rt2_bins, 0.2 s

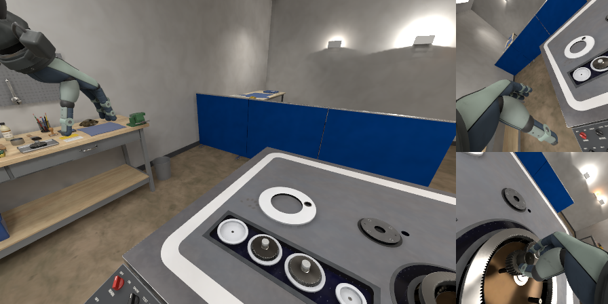R 529 -512 120, 0 0 -100, 92 -39 0, 10, tips 13 24 104, 14 56 105, 5 38 53, -9 36 47. L 434 356 538, 0 0 -100, -100 0 0, 81, tips 13 10 103, 18 -89 104, 3 -89 105, -11 -90 102. Base. Camera 144 19 642, 88 20 -42, 22 -97 0

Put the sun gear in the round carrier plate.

0 126 99 128 128 128 128 255 129 129 127 128 128 128 128 128 128 128 129 128 128 128 128 128 128 128 0 128 128 128 128 128 128 128 128 128 128 128 128 128 128 128
